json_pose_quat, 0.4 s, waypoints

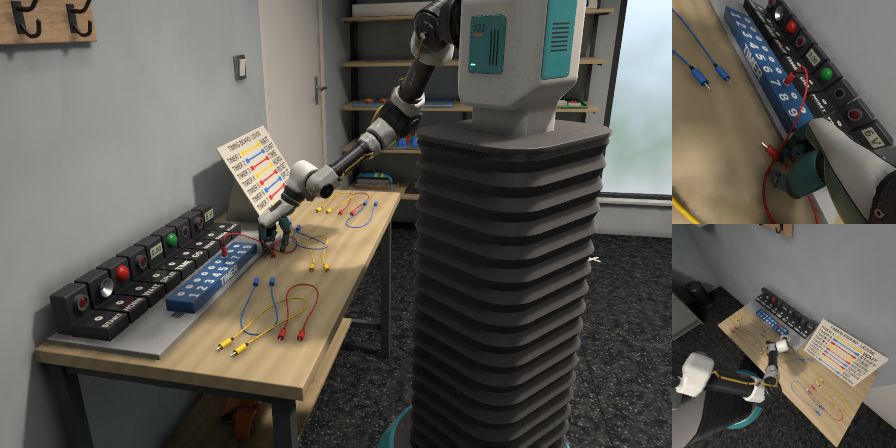R 299 -514 737, 0 1 -100, 96 -29 -1, 14, tips 15 26 124, 15 67 126, 6 43 75, -10 40 66, -21 39 60. Base. Camera 957 726 1307, -54 -77 -34, -81 58 -3
{"arm": {"position": [0.299, -0.514, 0.737], "rotation": [0.003, -0.803, -0.597, 0.000], "gripper": 0.014, "thumb": [0.015, 0.026, 0.124], "index": [0.015, 0.067, 0.126], "middle": [0.006, 0.043, 0.075], "ring": [-0.010, 0.040, 0.066], "little": [-0.021, 0.039, 0.060]}, "base": [0.000, 0.000, 0.000]}

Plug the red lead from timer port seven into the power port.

{"arm": {"position": [0.302, -0.512, 0.736], "rotation": [0.003, -0.803, -0.596, -0.001], "gripper": 0.013, "thumb": [0.015, 0.029, 0.124], "index": [0.015, 0.064, 0.126]}}
